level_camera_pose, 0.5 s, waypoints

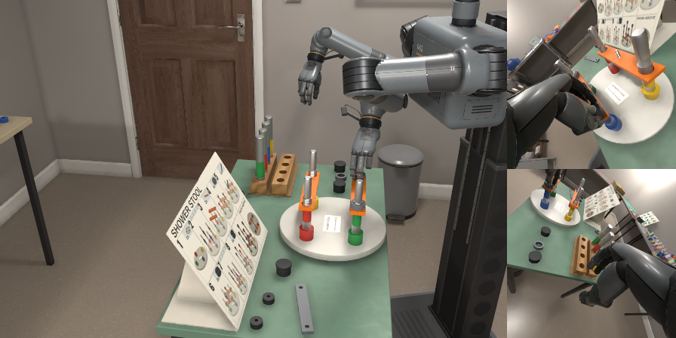R 202 683 1888, 0 100 0, -53 0 -85, 49, tips 16 14 123, 27 80 124, 6 80 125, -13 40 67. L 299 750 1414, 0 100 0, 33 0 94, 29, tips 21 -25 123, 26 -69 124, 6 -70 124, -14 -43 56. Base. Camera 916, -1 46 89, 100 3 0
R550671722500600500447500415049t500500500i500500500m500500500r500500500 L575688603500600500533500594029t500500500i500500500m500500500r500500500 B500500500

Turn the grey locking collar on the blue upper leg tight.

R550671722500600500447500415055t500497500i500503500m500503500 L575687603500600500534500594034t500503500i500498500m500498500
